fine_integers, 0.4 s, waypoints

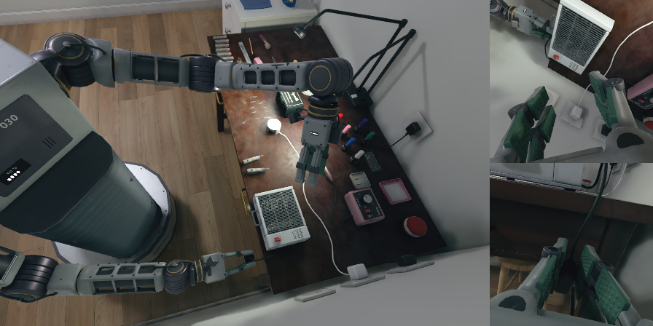R 706 124 671, 69 70 -17, 69 -71 -13, 23. L 732 344 996, 31 -48 -82, 10 87 -48, 60. Camera 694 17 1549, -19 41 -89, 85 52 7
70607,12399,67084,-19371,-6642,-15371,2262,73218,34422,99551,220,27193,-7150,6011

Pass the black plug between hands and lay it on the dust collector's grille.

69679,13670,82139,-18674,-11545,-16827,100,73219,34393,99548,219,27196,-7141,6010
